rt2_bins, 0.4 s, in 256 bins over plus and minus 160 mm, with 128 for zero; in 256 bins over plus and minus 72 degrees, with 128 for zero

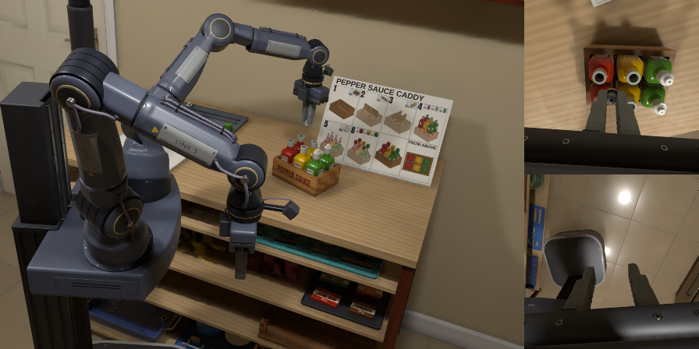R 350 -331 242, 0 0 -100, 0 -100 0, 40. L 533 471 205, 0 0 -100, 71 -71 0, 11. Base. Camera 352 -1203 962, 3 86 -50, 100 1 7

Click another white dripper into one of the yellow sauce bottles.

0 128 128 128 128 128 128 162 146 116 118 128 129 122 255 128 128 128
